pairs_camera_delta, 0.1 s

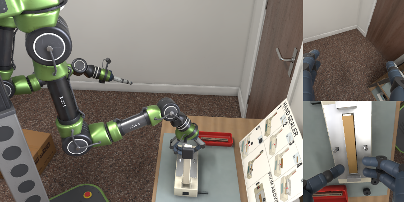R 144 212 1254, 6 81 59, -99 -3 14, 30, tips 0 -24 129, 12 23 130, -12 23 131. L -169 -119 1596, 54 7 84, 77 36 -52, 126, tips 0 75 145, 12 -74 147, -12 -74 147. Base. Camera 1010, -3 -80 -60

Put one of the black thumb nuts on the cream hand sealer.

R: position x=-1 y=-13 z=-10 rotation rx=+0.6 ry=-0.7 rz=+0.8 thumb thumb_x=+0 thumb_y=-1 thumb_z=+0 index index_x=+0 index_y=+0 index_z=+0 middle middle_x=+0 middle_y=+0 middle_z=+0 | L: position x=+0 y=+0 z=+0 rotation rx=+0.1 ry=+0.0 rz=+0.0 index index_x=+0 index_y=+0 index_z=+0 | base forward=+0 left=+0 turn_left=+0.0
